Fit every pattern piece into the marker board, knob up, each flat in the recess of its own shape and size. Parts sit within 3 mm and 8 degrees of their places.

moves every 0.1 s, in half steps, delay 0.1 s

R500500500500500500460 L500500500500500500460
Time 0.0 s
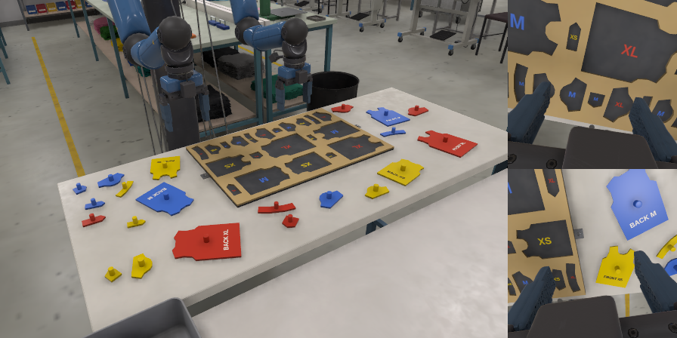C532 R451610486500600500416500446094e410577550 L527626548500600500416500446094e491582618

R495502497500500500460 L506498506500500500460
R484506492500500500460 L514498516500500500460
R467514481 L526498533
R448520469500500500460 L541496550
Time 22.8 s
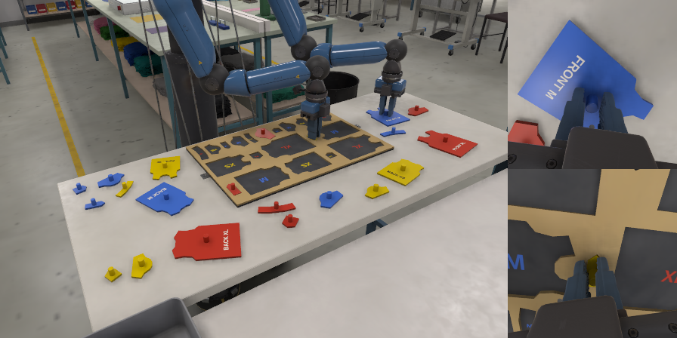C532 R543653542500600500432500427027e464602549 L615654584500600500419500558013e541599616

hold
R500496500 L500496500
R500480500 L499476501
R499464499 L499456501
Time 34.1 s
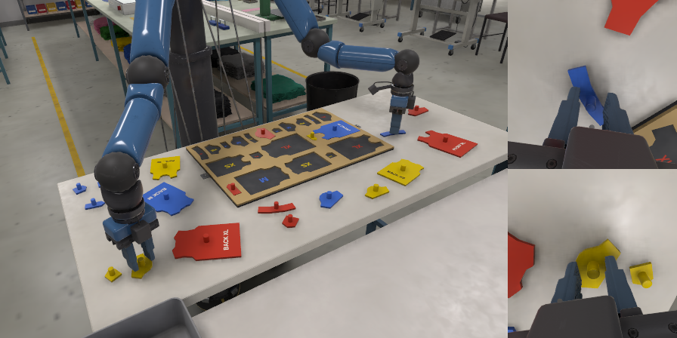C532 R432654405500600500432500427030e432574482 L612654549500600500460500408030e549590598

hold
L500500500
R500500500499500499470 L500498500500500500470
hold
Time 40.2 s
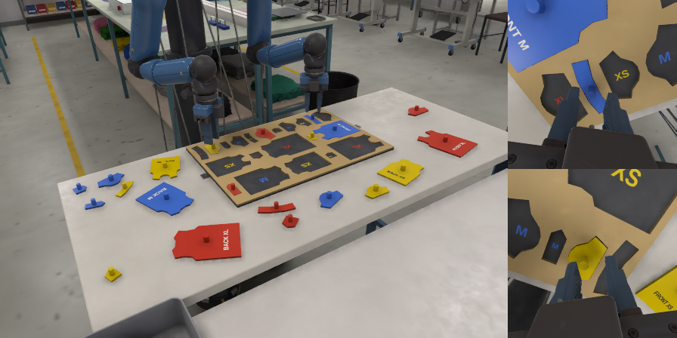C532 R459644524501600500457500410030e405598581 L546644578500600500401500511030e500607639

R480500409501510501500
R475502400499512501500
R469500397499512501500
R463500400500512500500
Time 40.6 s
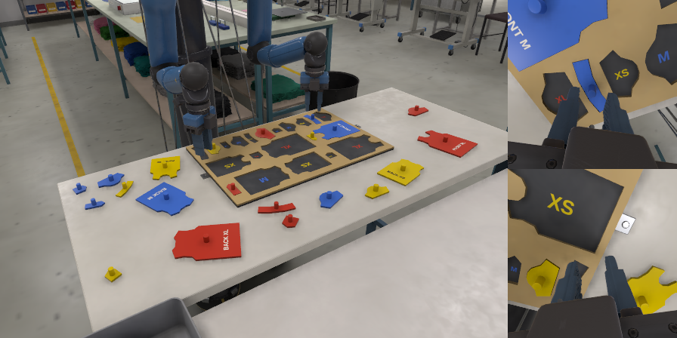C532 R454643502500600500450500414030e423604574 L547644578500600500401500511030e500607639

R455500405500514500500
R446500408499514501500
R436500415499512501500
R429500424499512501500
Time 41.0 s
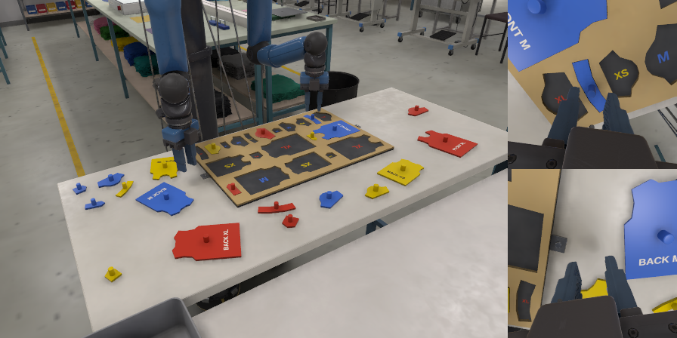C532 R442643482501600500441501419030e432607558 L547644578500600500401500511030e500607639

R420500435500512503500
R411500446500512503500
R404500459499512501500
R398500473499514501500
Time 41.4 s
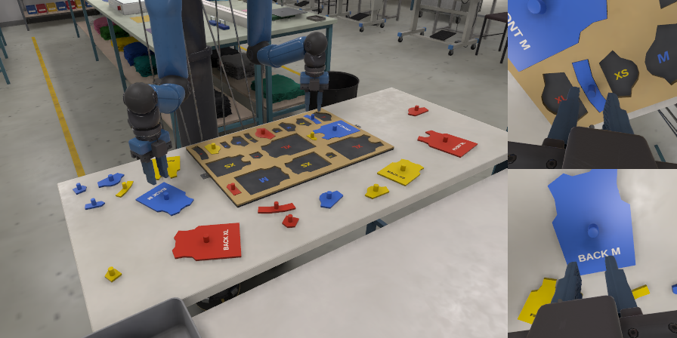C532 R423643470501600500434501425030e432607546 L547644578500600500401500511030e500607639

R396500488499514501500
R395500500499512501500
R396500510500512503500
R396500518501512501500
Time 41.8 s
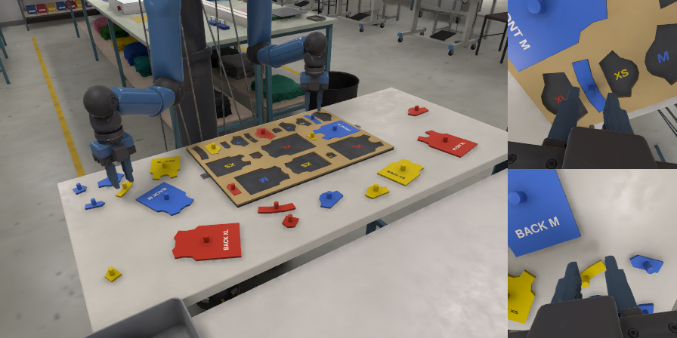C532 R400643469500600500427500432030e428607541 L547644578500600500401500511030e500607639

R397502525501512501500
R399502529500512503500
R407500533499512501500
R420502532500512500500
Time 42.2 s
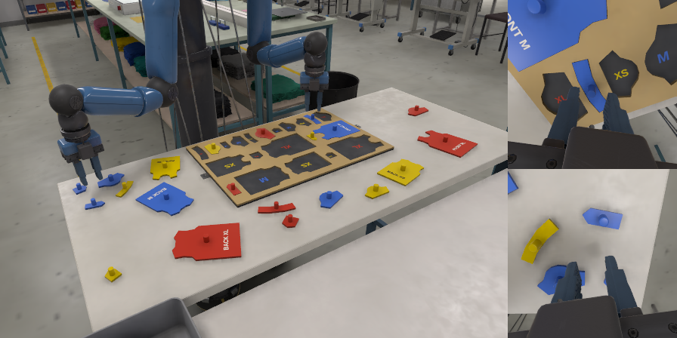C532 R378643476501600499421500439030e423606538 L547644578500600500401500511030e500607639

R444516525501508501500
R467526515501504501500
R486518508
R496506501
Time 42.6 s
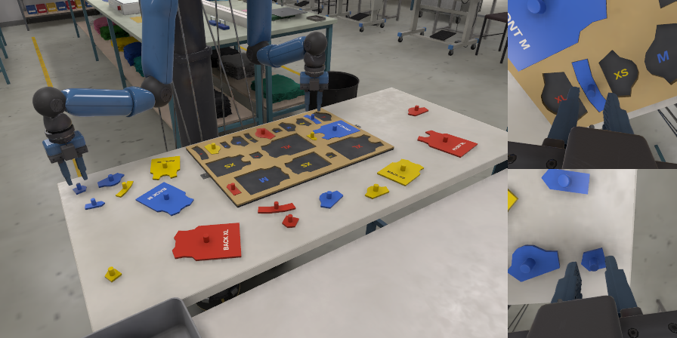C532 R369647479501600500419501442030e420606538 L546644578500600500401500511030e500607639

hold
hold
R501510501
R501522501
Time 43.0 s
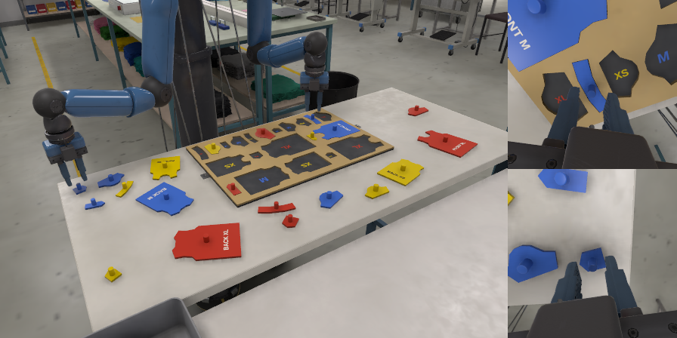C532 R369648479500600500419500442030e420606538 L547644578500600500401500511030e500607639

R501528501
R501526501
R500518500
R500510500
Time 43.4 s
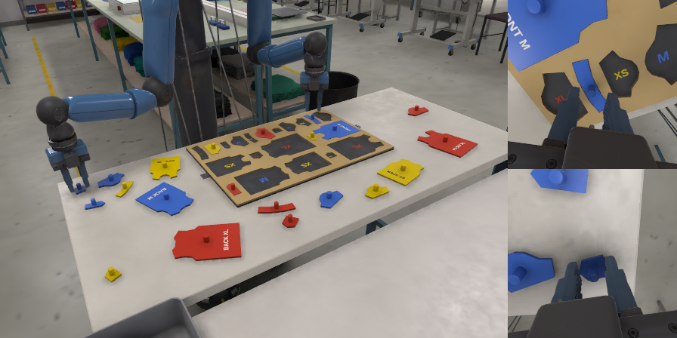C532 R369654480500600500419500442030e421606539 L547644578500600500401500511030e500607639

hold
hold
R500500500499500501470
hold
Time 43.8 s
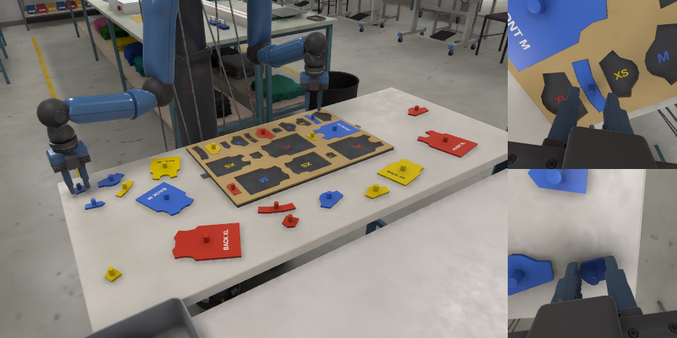C532 R369654480500600500419500442030e421606539 L547644578500600500401500511030e500607639

hold
hold
hold
hold
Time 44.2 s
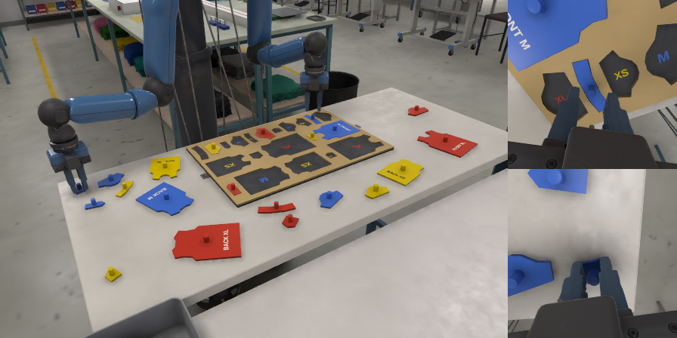C532 R369654480500600500419499442011e421606540 L547644578500600500401500511030e500607639

hold
hold
R500494500 L501500501
R500476500 L510500502500498500500
R503456500 L518500502500494500500
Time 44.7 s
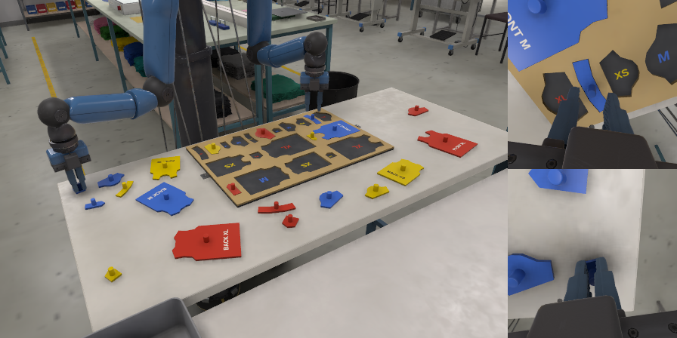C532 R369652480500600499419499442011e421606539 L547644578500600500401500510030e500607639

R513452499501498499500 L535500502500488500500
R530460497501494499500 L552500506500482500500
R557476493500488500500 L562500508500478500500
R579492491500482500500 L568498508500476500500
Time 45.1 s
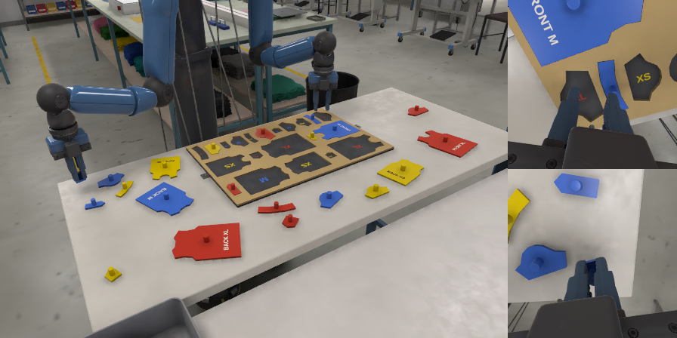C532 R376643479500600500422500438011e423606540 L558644579500600500400500497030e504607633

R595500490500480500500 L571500508500476500500
R605500492500478500500 L571500508501476499500
R608500498501476499500 L571500508501474499500
R608502500500476497500 L571498508500474500500
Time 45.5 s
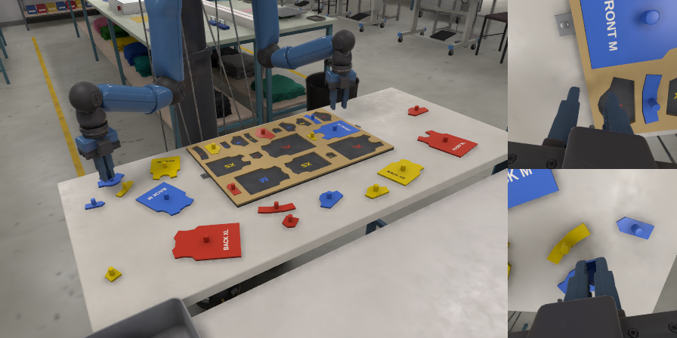C532 R398643477499600500433499426011e430607547 L573644581500600500402500478030e512607626

R607502506500478497500 L569498509500476500500
R607500509499476499500 L569500509501476499500
R607500515499476499500 L569500509500476497500
R606500519501476499500 L569498506499476499500
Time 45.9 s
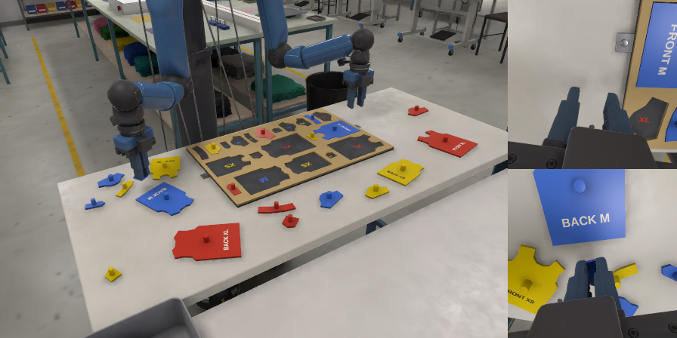C532 R422644479499600500448499415011e433607555 L589644583500600500408500460030e522606621

R605500524501476499500 L569498506500474500500
R604500529500478497500 L569500509500474500500
R601502534500478497500 L569500509501476499500
R601500540500476497500 L569498506501476499500
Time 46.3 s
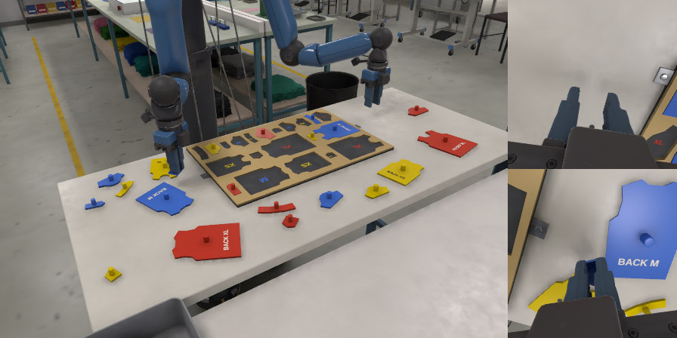C532 R445644485499600500464500407011e431607561 L605644584499600500418500443030e534602618

R598500545500476500500 L568498508499476499500
R595500551500476500500 L569498509499476499500
R593502558501476499500 L571498508500476500500
R589502562503478497500 L571498508500476500500
